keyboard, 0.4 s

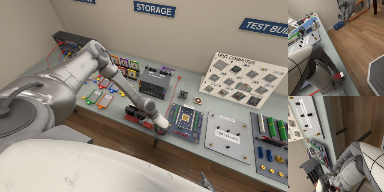R 274 666 8, -43 -32 85, 22 87 44, 9, tips 16 33 135, 16 68 135, 7 47 80, -11 44 71. L 96 743 240, -5 99 -11, -92 0 40, 5, tips 16 -36 133, 17 -67 134, 7 -47 75, -11 -44 66. Base. Head 22 55. Camera 755, 0 82 57, 100 0 0

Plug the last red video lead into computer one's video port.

R> x1 L> d3 f1 w8 k3 e1 j1 z2 thumb -1 12 3 index -2 -12 3 middle 0 0 -3 ring 0 -1 -3
